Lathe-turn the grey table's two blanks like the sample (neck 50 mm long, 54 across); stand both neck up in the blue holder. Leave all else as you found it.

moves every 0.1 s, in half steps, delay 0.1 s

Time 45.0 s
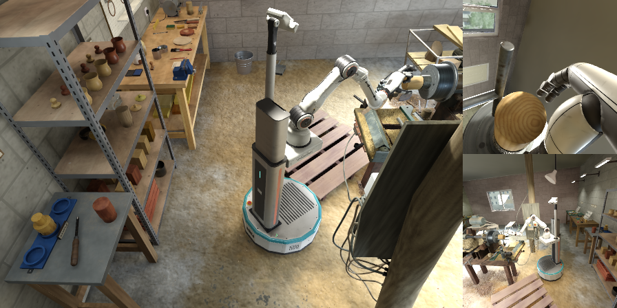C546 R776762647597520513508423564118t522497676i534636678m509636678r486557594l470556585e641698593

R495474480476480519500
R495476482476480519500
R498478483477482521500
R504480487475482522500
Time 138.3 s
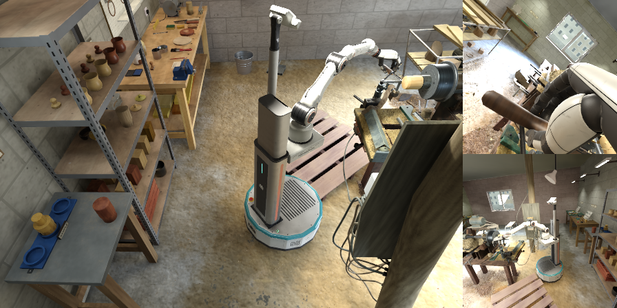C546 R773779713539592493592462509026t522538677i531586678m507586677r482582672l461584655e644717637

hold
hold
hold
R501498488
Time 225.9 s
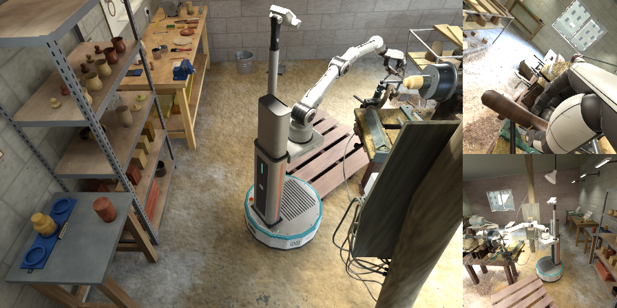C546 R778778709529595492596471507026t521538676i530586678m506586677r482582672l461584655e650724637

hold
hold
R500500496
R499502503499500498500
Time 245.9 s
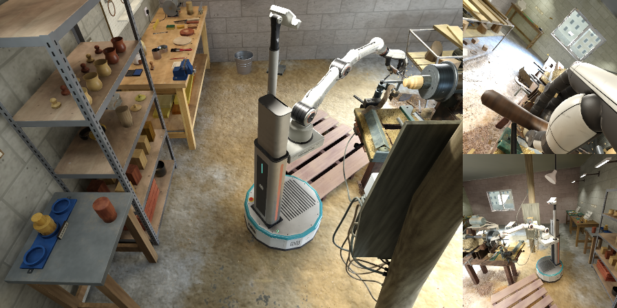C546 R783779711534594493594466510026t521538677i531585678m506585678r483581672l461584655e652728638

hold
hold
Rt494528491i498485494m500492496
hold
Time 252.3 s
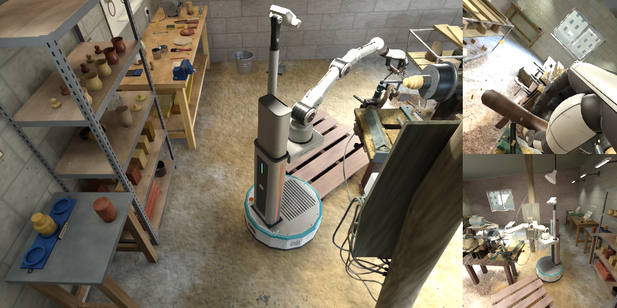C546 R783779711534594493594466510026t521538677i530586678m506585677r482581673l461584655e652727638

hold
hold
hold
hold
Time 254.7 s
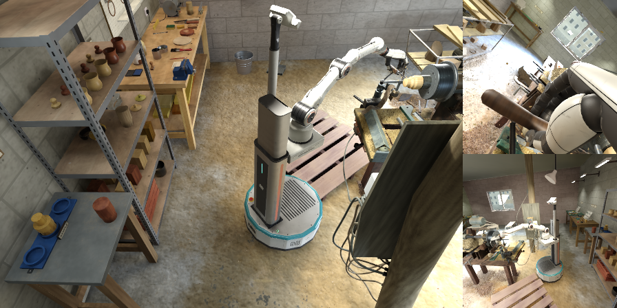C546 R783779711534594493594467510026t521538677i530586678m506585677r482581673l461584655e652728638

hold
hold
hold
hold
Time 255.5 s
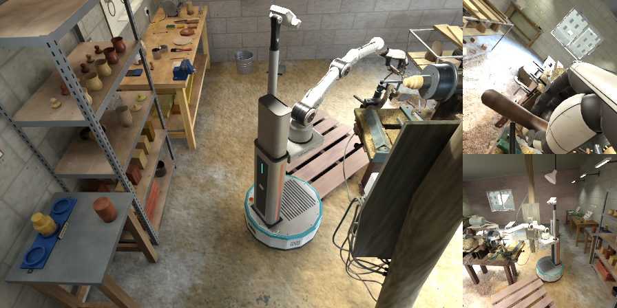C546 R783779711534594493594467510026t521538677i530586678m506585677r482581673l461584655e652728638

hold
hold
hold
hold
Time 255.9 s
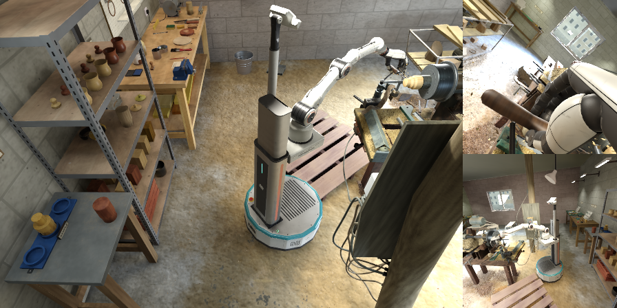C546 R783779711534594493594467510026t521538677i530586678m506585677r482581673l461584655e652728638

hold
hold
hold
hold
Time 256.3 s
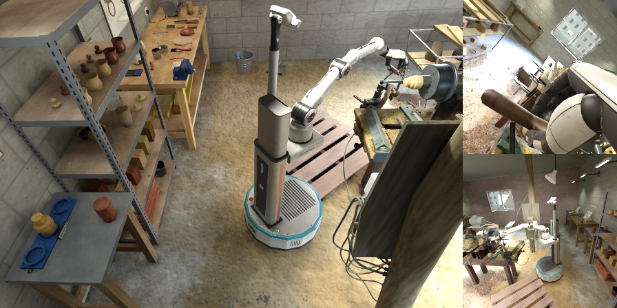C546 R783779711534594493594467510026t521538677i530586678m506585677r482581673l461584655e652728638

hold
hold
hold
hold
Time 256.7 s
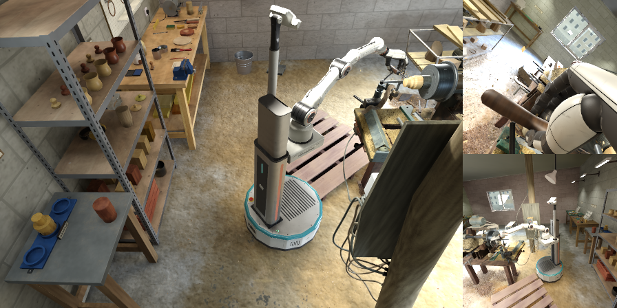C546 R783779711534594493594467510026t521538677i530586678m506585677r482581673l461584655e652728638

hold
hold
Rt498528492i499485495m500492497r501496498
hold
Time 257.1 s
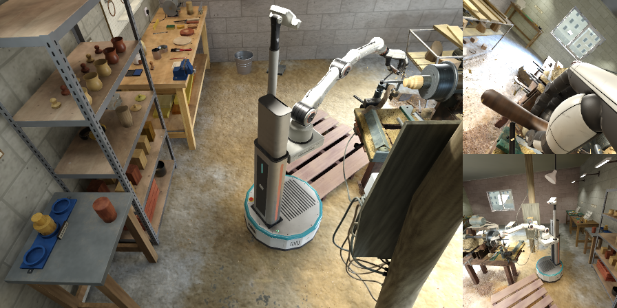C546 R783779711534594493594467510026t521538677i530586678m506585677r482581673l461584655e652728638

R502496486
hold
hold
R502498486500502500500
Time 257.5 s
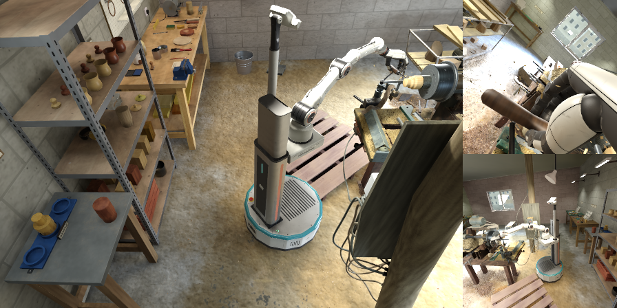C546 R783779711534594493594467510026t521538677i530586678m506585677r482581672l461584655e652727638

hold
hold
hold
hold
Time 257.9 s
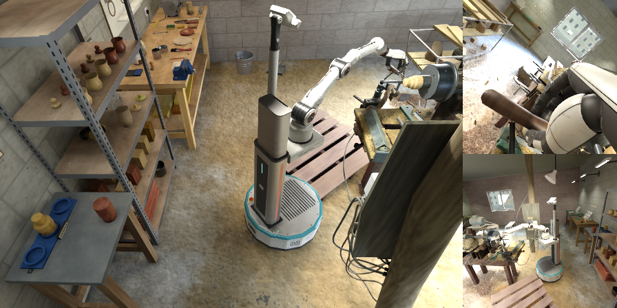C546 R783779710534594493594467509026t522538677i530586678m506585677r482581672l461584655e652727638

hold
hold
hold
hold
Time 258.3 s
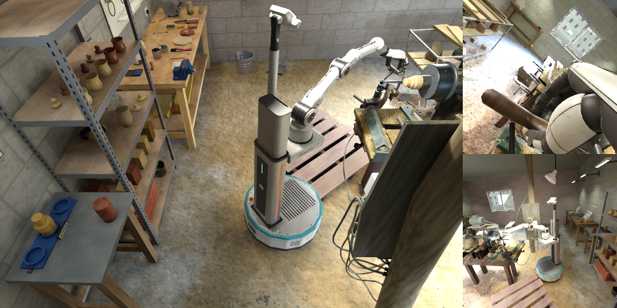C546 R783779710534594493594467509026t522538677i530586678m506585677r482581672l461584655e652727638

hold
hold
hold
hold
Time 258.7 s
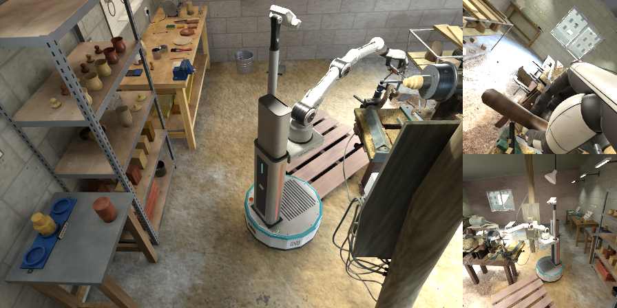C546 R783779710534594493594467509026t522538677i530586678m506585677r482581672l461584655e652727638

hold
hold
hold
hold
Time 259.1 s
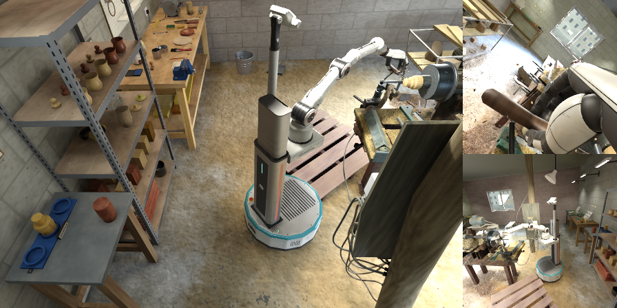C546 R783779710534594493594467509026t522538677i530586678m506585677r482581672l461584655e652727638

Rt496527492r500497499
hold
hold
hold
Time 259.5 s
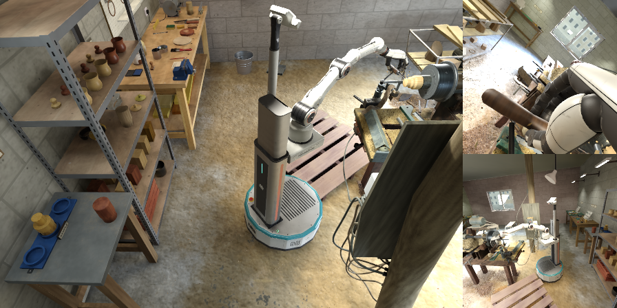C546 R783779710534594493594467509026t522538677i530586678m506585677r482581672l461584655e652727638

hold
hold
hold
hold
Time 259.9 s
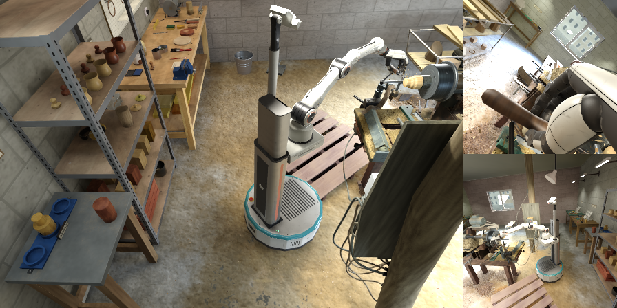C546 R783779710534594493594467509026t522538677i530586678m506585677r482581672l461584655e652727638

hold
hold
R500498487
hold
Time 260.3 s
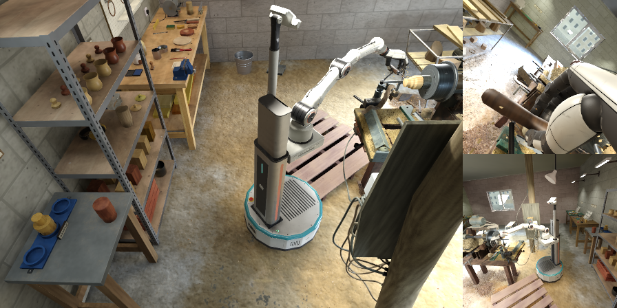C546 R783779710534594493594467509026t522538677i530586678m506585677r482581672l461584655e652727638

R502498486
hold
hold
hold
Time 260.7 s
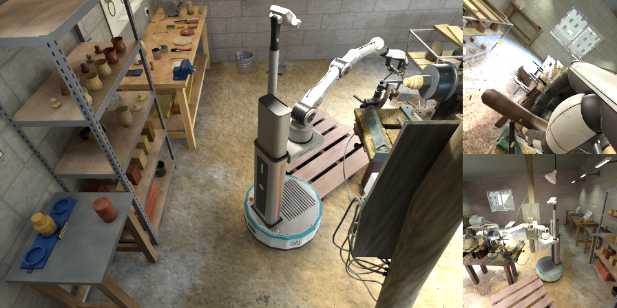C546 R783779710534594493594467509026t522538677i530586678m506586677r482581672l461584655e652727638

hold
hold
hold
hold
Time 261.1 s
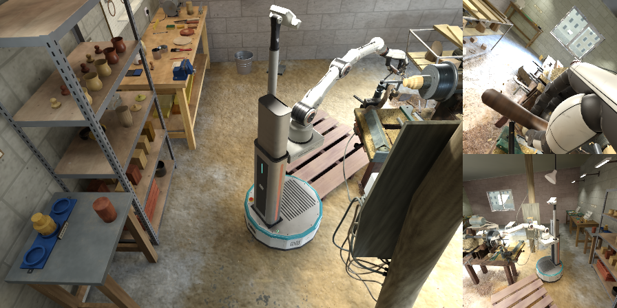C546 R783779710534594493594467509026t522539677i530586678m506586677r482581672l461584655e652727638

hold
Rt495527492
hold
hold
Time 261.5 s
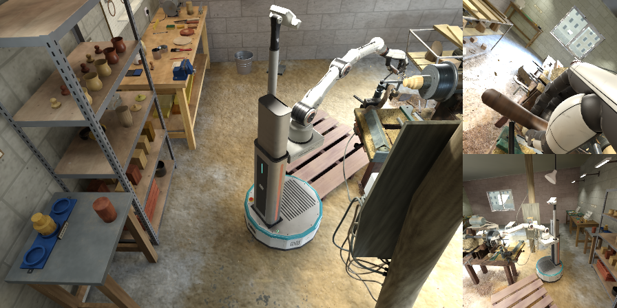C546 R783779710534594493594467509026t522539677i530586678m506586677r482581672l461584655e652727638

hold
hold
hold
hold
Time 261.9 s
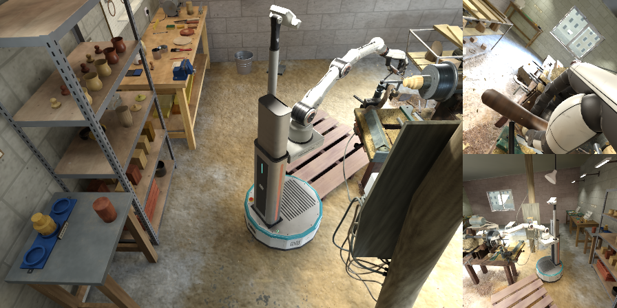C546 R783779710534594493594467509026t522539677i530586678m506586677r482581672l461584655e652727638

hold
hold
hold
hold
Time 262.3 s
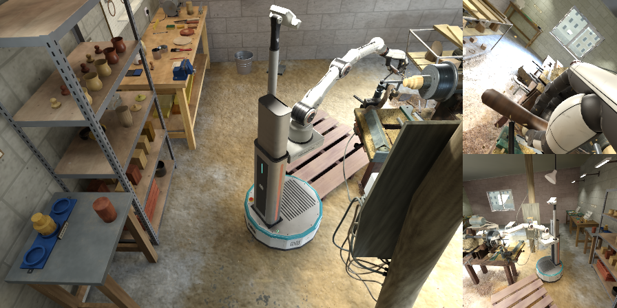C546 R783779710534594493594467509026t522539677i530586678m506586677r482581672l461584655e652727638

hold
hold
hold
hold
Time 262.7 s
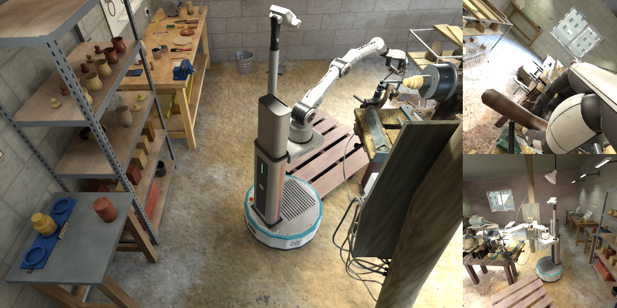C546 R783779710534594493594467509026t522538677i530586678m506586677r482581672l461584655e652727638

hold
hold
hold
hold
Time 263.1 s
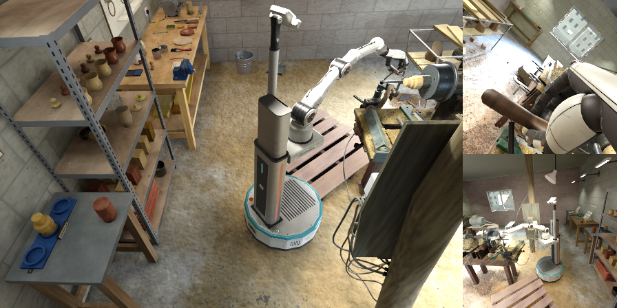C546 R783779710534594493594467509026t522538677i530586678m506586677r482581672l461584655e652727638

R502496486500498500500
hold
Rt494527492m501491496
hold
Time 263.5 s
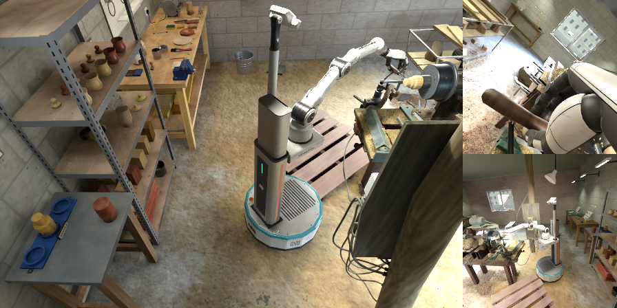C546 R783778710534594494594466510026t522539677i530586678m506586677r482581672l461584655e652726637

hold
hold
hold
hold
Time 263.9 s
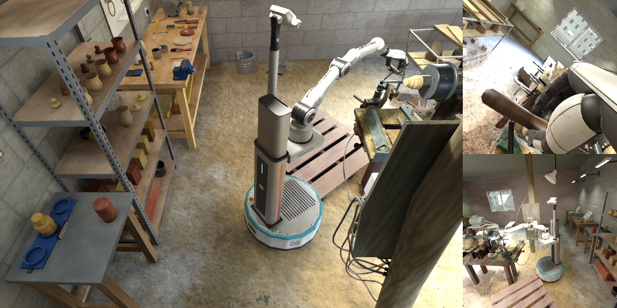C546 R783779710534594493594467510026t522538677i530586678m506585677r482581672l461584655e652726637

hold
hold
hold
hold
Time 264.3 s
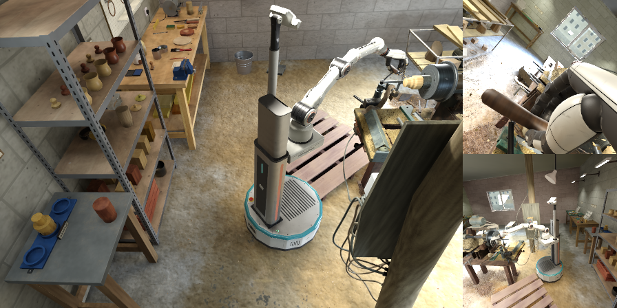C546 R783779710534594493594467510026t522538677i530586678m506585677r482581672l461584655e652726637

hold
hold
hold
hold
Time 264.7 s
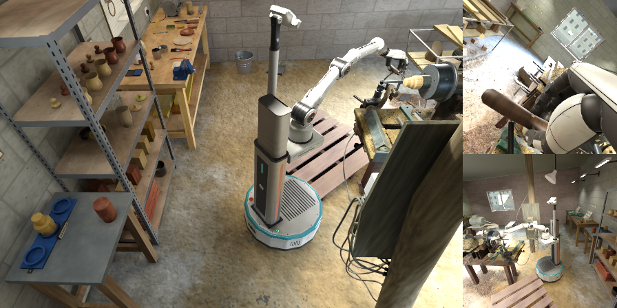C546 R783779710534594493594466510026t522538677i530586678m506585677r482581672l461584655e652726637

hold
hold
hold
hold
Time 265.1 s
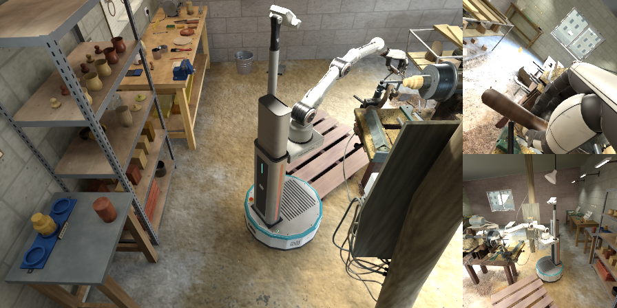C546 R783779710534594493594467510026t522538677i530586678m506585677r482581672l461584655e652726637

R502498486
hold
hold
hold
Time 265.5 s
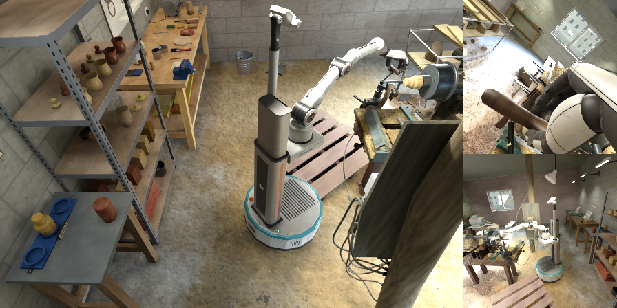C546 R783779710534594493594467510026t522538677i530586678m506585677r482581672l461584655e652726637

hold
hold
Rt493527491
hold
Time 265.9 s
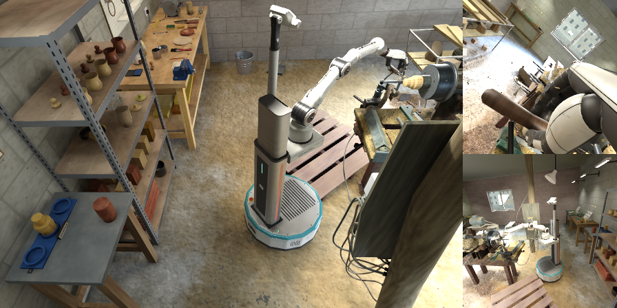C546 R783779710534594493594467510026t522538677i530586678m506585677r482581672l461584655e652726637

hold
hold
hold
hold
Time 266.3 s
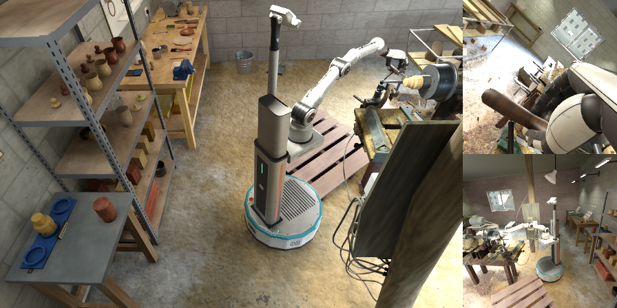C546 R783779710534594494594467510026t522539676i530586678m506585677r482581672l461584655e652726637

hold
hold
hold
hold
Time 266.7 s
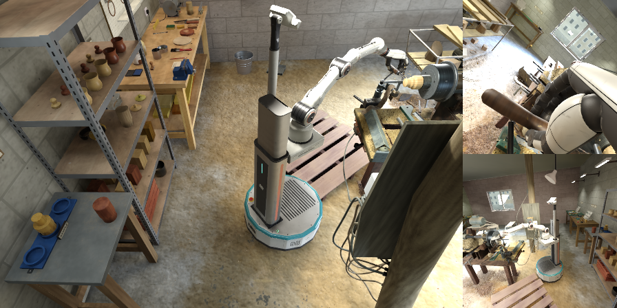C546 R783779710534594493594467510026t522539676i530586678m506585677r482581672l461584655e652726637

hold
hold
hold
hold
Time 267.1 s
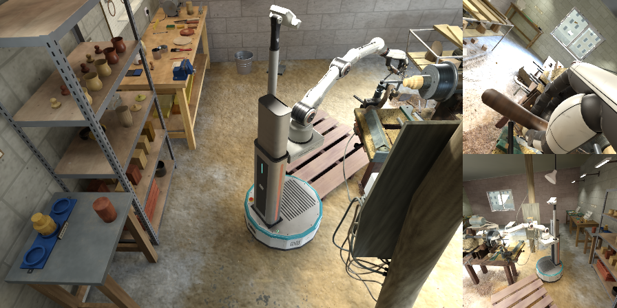C546 R783779710534594493594466510026t522539676i530586678m506585677r482581672l461584655e652726637

R502498486498500501500
hold
R502500486
hold
